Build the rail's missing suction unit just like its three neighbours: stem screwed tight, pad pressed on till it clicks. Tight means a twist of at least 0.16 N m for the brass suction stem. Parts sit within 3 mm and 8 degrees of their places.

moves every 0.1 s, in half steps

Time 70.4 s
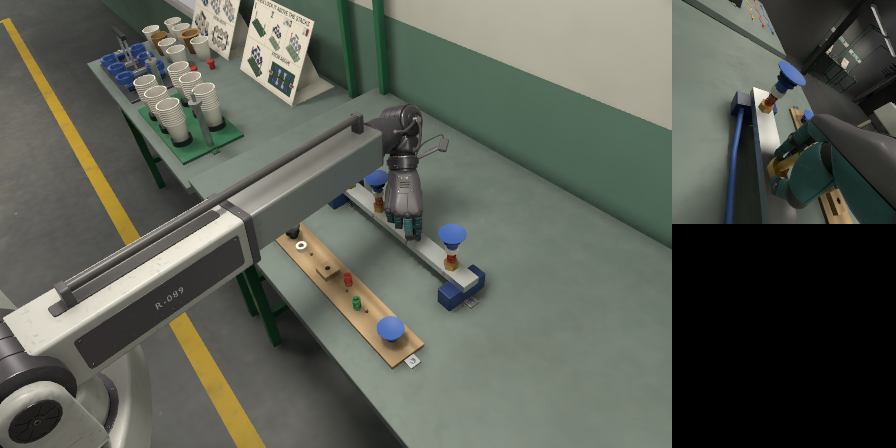C545 R518698438500600500494500400023t512527622i524565623m505565622r492528565l483531556e499646448

R502500498500490500500t501498500i499503500m500503500
R502500500500456500500t502495499i500508500m500508500r500500503l500499503
R502500500500416502500t503494499i501508500m501508500r500501506l499500505
R500500498500396500500t502496500i500505499m501505500l499500510
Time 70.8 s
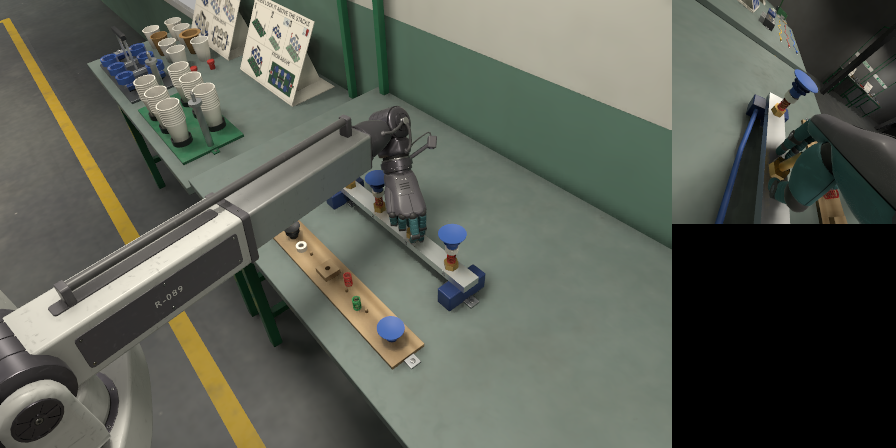C545 R518698438499600500527500404034t514523621i524572623m505572623r492528567l483531558e491646445

R500498498502390500500t501499500r499503506l500500506
R500498498502388500500r499502507l500501505
R500498498502390500500t500501500r499501506l500502504
R500498500502390498500l500502504
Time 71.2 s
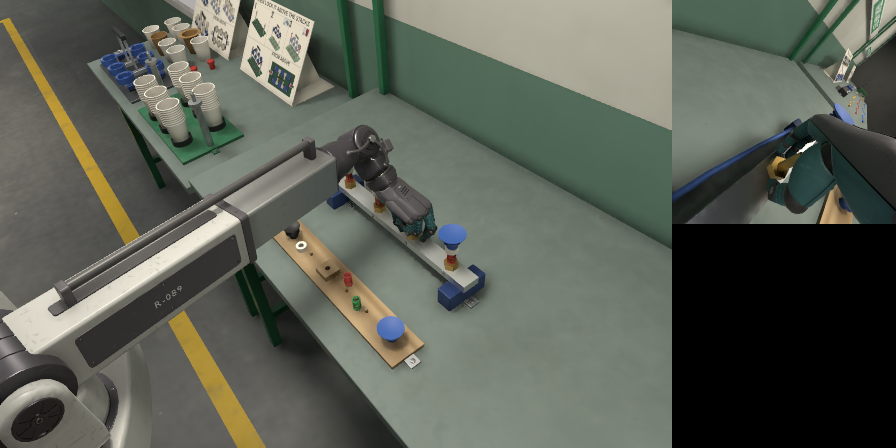C545 R518698438499600500584501446037t515521621i523573623m506573623r491531575l482531565e476646429

R500500500502390500500r500500502l500501505
R502500498502388500500
R502498498504388499500l500500502
R501498496504392501500l500500501
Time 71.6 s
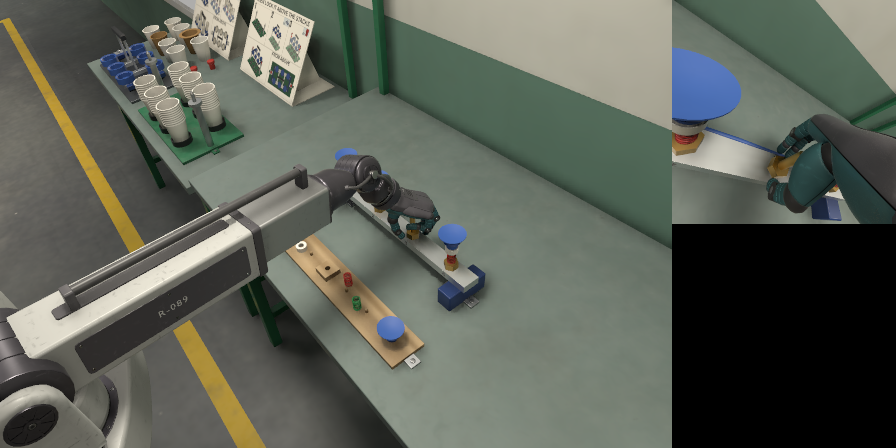C545 R518698438499600498593501537036t515522622i523573623m506573623r491531578l482532570e475645409

R501498496504394501500l500500501
R504498497504394501500
R504498499504390501500
R504498499504390501500
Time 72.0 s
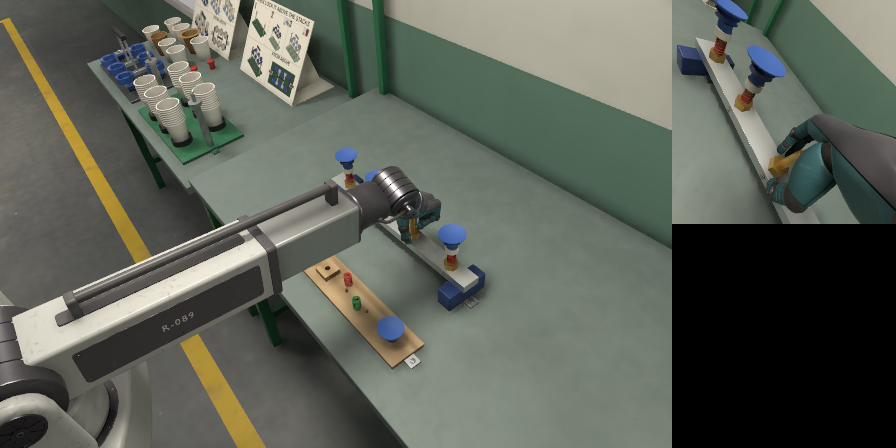C545 R517698438501600498537502593036t515522622i523573623m506573623r491531578l482532570e490645398

R504498499505392503500
R504496499505426503500
R504496499503472504500
R502498498500494502500
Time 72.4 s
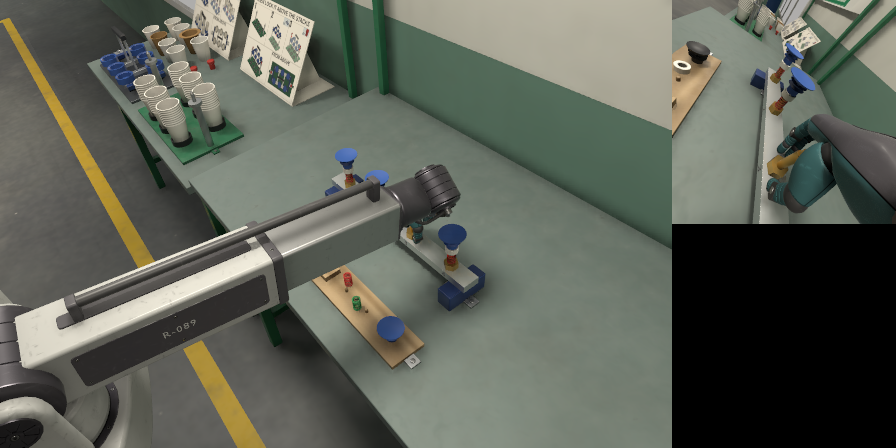C545 R518698438501600500485500599036t515522622i523573623m506573623r491531578l482532570e504646399

hold
Ri501501500
Rt500504500i501498500m500496500
R502500498500502500500t500507500i500494500m500493500
Rt500510500i500490500m500490500
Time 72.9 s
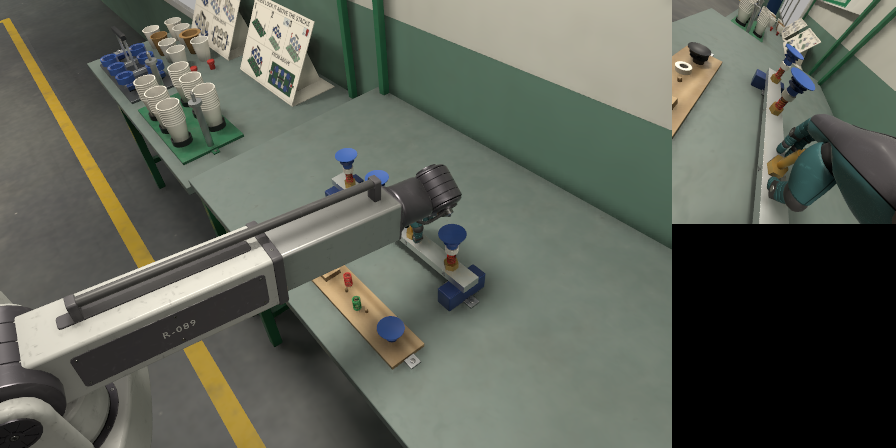C545 R518698438500600500485500599031t515525622i524571623m506570623r491531578l482532570e505646399

Rt500509500i500490500m500496500
Rt500503500i500497500m500501500
Rt501509497i499497499m500494498r500500498l501500500
Rt503522491i498491497m499487495r500499496l501499497
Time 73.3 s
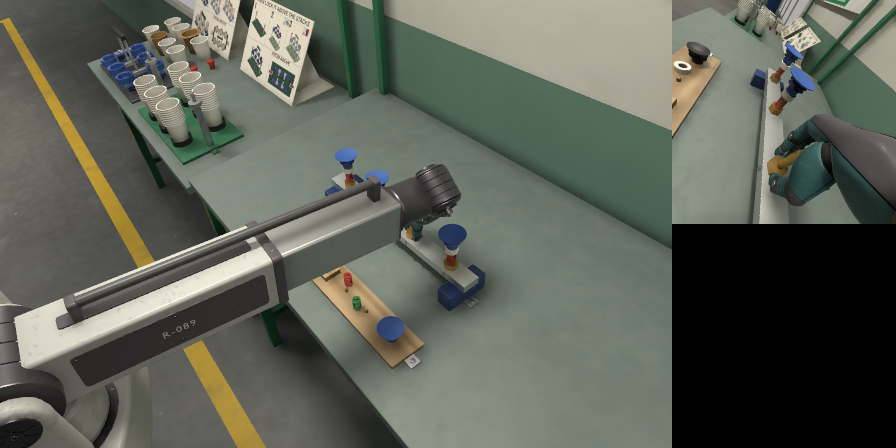C545 R518698438500600500485500599022t515530622i524566623m506567623r491531578l482532570e504646399

R502500500500504502500t503526488i498487496m499485494l501499496
R500500500500538500500r500499496l502499496
R500500500500580500500t503527488i498485496m500487495r500499496l502499496
R500500498500604500500t504531485i497483495m500487494r500499496l501500496
